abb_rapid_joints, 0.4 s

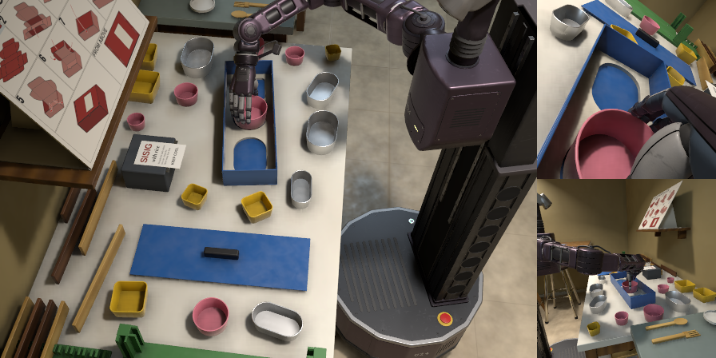R joints 79 65 -92 90 126 -56 -57, 474 -228 50, -9 14 -99, 36 93 10, 81, tips 12 -13 102, 18 91 103, 3 91 104, -11 88 102, -24 86 87. Torso joints 591. Base. Camera 583 882 1196, -8 -60 -79, -99 14 0
MoveAbsJ [79.5,64.9,-92.4,89.9,126.1,-55.8,-57.3], vmax, fine, tool0;
g_MoveTo 80.6;
Set_thumb [12.4,-13.2,102.1];
Set_index [17.9,91.5,103.1];
Set_middle [3.4,90.8,104.1];
Set_ring [-10.9,87.8,102.3];
Set_little [-23.6,85.6,86.9];
Set_torso [590.7];
Set_base [0.0,0.0,0.0];

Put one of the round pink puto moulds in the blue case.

MoveAbsJ [78.7,64.7,-92.4,89.7,126.0,-55.3,-57.9], vmax, fine, tool0;
g_MoveTo 76.9;
Set_thumb [12.2,12.5,106.4];
Set_index [15.4,74.4,106.9];
Set_middle [4.4,83.8,105.1];
Set_ring [-8.8,82.8,103.3];
Set_little [-23.6,85.7,86.8];
Set_base [-0.1,0.2,0.0];
